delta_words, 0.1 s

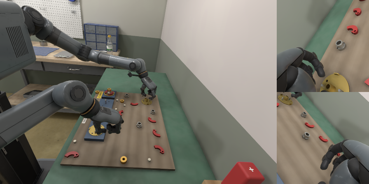R -72 404 370, 0 100 0, 94 0 34, 12, tips 17 27 108, 26 66 109, 6 44 75, -13 40 66. L 107 468 737, 2 100 -1, -81 3 58, 14, tips 17 -25 107, 26 -67 109, 6 -44 75, -13 -41 67. Base. Camera 512, 5 51 86, 100 -10 0

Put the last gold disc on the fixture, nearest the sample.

R right 0 open 1t500500500i500500499m500500500r500500500 L down 11 near 1 close 6t500495500i500505500m500500500r500500500 B500500500
